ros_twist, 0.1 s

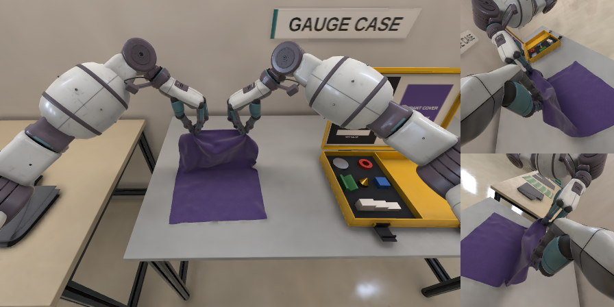R 747 -39 179, -1 2 -100, 4 100 2, 0, tips 19 43 152, 30 54 152, 4 57 152. L 744 123 187, -1 -3 -100, -4 100 -3, 0, tips 22 -52 152, 31 -68 155, 6 -62 152. Base. Head 0 45. Camera 212 0 592, 71 0 -70, 0 -100 0

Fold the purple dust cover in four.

right_twist: {linear: {x: 0.130, y: -0.002, z: -0.162}, angular: {x: 0.00, y: 0.00, z: 0.00}}
right_gripper: {position: 0.000}
right_thumb: {thumb_x: 0.000, thumb_y: 0.000, thumb_z: 0.000}
right_index: {index_x: 0.000, index_y: 0.000, index_z: 0.000}
right_middle: {middle_x: 0.000, middle_y: 0.000, middle_z: 0.000}
left_twist: {linear: {x: 0.141, y: -0.001, z: -0.165}, angular: {x: 0.00, y: 0.00, z: 0.00}}
left_gripper: {position: 0.000}
left_thumb: {thumb_x: 0.000, thumb_y: 0.000, thumb_z: 0.000}
left_index: {index_x: 0.000, index_y: 0.000, index_z: 0.000}
left_middle: {middle_x: 0.000, middle_y: 0.000, middle_z: 0.000}
cmd_vel: {linear: {x: 0.000, y: 0.000}, angular: {z: 0.00}}
head: {pan: 0.00, tilt: 0.00}
